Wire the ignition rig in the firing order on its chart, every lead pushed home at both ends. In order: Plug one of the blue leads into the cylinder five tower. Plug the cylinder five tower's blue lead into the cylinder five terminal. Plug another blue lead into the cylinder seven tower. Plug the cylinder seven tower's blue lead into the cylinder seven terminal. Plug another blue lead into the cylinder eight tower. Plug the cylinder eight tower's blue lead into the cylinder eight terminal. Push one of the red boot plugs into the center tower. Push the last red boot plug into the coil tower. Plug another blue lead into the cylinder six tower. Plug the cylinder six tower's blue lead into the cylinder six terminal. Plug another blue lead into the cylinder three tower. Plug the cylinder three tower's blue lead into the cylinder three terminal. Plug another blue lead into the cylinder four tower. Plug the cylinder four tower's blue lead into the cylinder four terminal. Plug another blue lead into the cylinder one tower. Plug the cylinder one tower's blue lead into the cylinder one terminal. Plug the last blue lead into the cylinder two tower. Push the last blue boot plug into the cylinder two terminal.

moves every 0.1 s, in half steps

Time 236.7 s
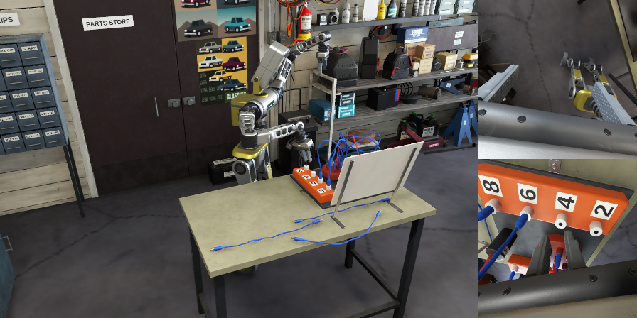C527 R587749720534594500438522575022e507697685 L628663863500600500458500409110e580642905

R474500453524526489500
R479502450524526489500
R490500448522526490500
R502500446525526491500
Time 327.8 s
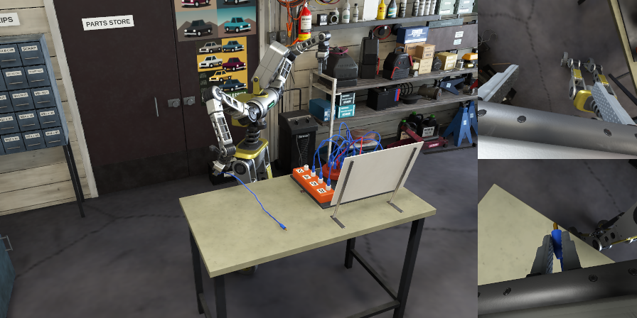C527 R464755706466583545544471585014e462650718 L628662863500600500458500409110e580642905

R594490560515508490500
R597488561515510490500
R596488559514510488500
R596488559512510489500
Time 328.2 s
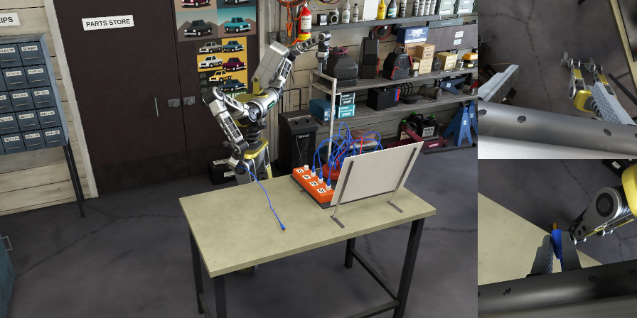C527 R482752718474580554546461580014e463652716 L628662863500600500458500409110e580642905

R596488559510510490500
R597490556508508489500
R598490554507508487500
R601488547504510486500
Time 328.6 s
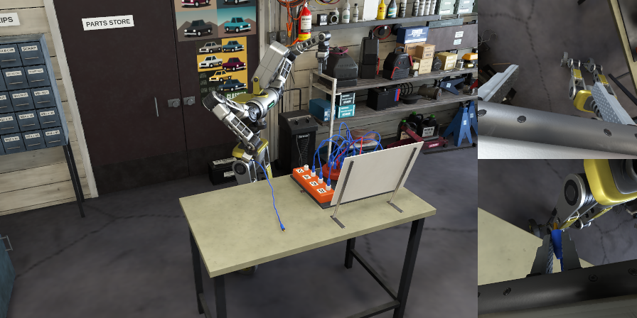C527 R505750732484577561547451573014e463657711 L628662863500600500458500409110e580642905

R604488541501510486500
R607488537499510487500
R609488532497510486500
R610488526494510485500
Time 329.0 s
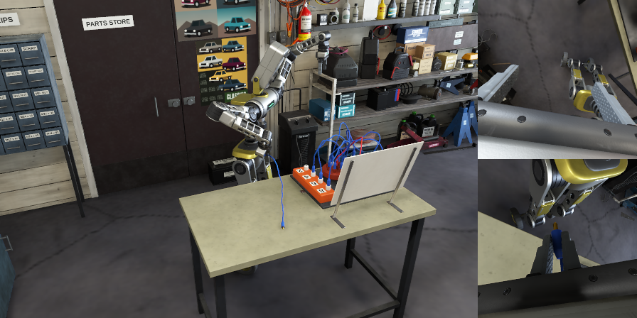C527 R527747740495579561547448571014e468668701 L628662863500600500458500409110e580642905

R610488522491510484500
R599490519490510485500
R587492516488508486500
R584492516486508487500
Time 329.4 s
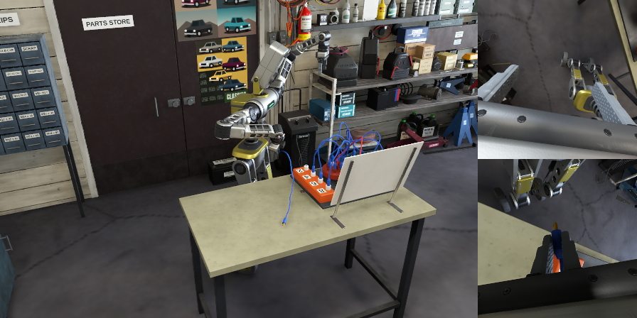C527 R548744744507583555546448572014e477690691 L628662863500600500458500409110e580642905

R588492515482510487500e592664484
R595490516478512485500
R598490521473512483500
R599492523470512482500
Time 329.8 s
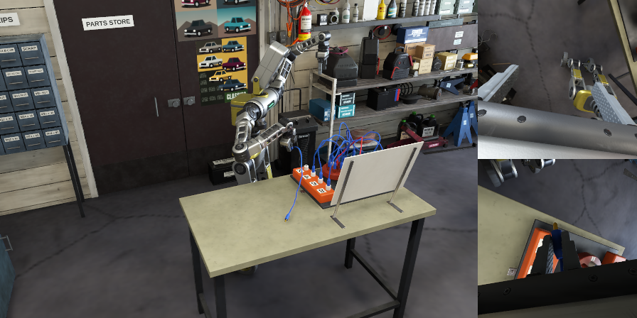C527 R565743747518589543547454575014e500719690 L628662863500600500458500409110e580642905

R596494521468510483500
R587496516468510483500
R578498514466510484500
R574502514466510484500e593492529
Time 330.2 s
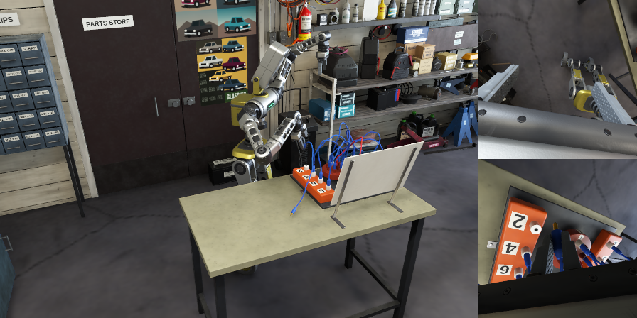C527 R587742751532593516549470582014e527724695 L628662863500600500458500409110e580642905

R570506512466510484500e581478527
R566508507466510484500e570468523
R561508503466510484500e563466523
R557508501466510484500e559464525
